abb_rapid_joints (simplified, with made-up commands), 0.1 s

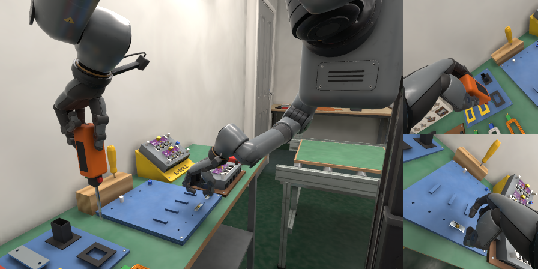R joints 22 14 -76 96 -13 -81 84, 415 83 45, 0 0 -100, 100 0 0, 11, tips 17 27 108, 26 65 109, 6 44 75, -13 40 66. L joints 73 115 -90 115 -94 36 -152, 484 390 289, -3 -2 -100, -100 -9 3, 35, tips 15 -21 123, 26 -71 125, 6 -73 124, -14 -43 57. Torso joints 808. Base. Camera 39 665 414, 51 -82 -24, -85 -52 -2
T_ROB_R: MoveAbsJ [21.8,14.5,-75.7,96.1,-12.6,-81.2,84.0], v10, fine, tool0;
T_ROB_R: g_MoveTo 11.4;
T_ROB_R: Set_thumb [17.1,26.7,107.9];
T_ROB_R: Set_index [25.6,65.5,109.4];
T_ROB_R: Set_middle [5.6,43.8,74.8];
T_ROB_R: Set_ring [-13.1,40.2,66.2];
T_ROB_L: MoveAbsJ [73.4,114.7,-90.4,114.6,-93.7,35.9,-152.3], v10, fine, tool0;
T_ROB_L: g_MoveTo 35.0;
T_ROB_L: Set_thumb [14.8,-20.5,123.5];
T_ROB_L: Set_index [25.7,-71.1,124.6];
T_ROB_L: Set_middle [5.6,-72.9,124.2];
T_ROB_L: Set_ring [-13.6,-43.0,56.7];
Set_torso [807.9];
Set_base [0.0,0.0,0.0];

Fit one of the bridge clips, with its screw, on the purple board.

T_ROB_R: MoveAbsJ [20.7,11.2,-75.8,91.0,-14.8,-81.6,88.7], v300, fine, tool0;
T_ROB_R: g_MoveTo 11.6;
T_ROB_R: Set_thumb [17.0,26.7,107.9];
T_ROB_R: Set_index [25.6,64.9,109.3];
T_ROB_R: Set_middle [5.6,43.9,75.0];
T_ROB_R: Set_ring [-13.2,40.4,65.9];
T_ROB_L: MoveAbsJ [73.5,114.8,-90.3,114.7,-93.6,36.1,-152.2], v20, fine, tool0;
T_ROB_L: g_MoveTo 20.0;
T_ROB_L: Set_thumb [23.7,-71.6,98.3];
T_ROB_L: Set_index [23.7,-43.1,114.6];
T_ROB_L: Set_middle [5.6,-45.5,111.5];
T_ROB_L: Set_ring [-13.5,-43.0,56.7];
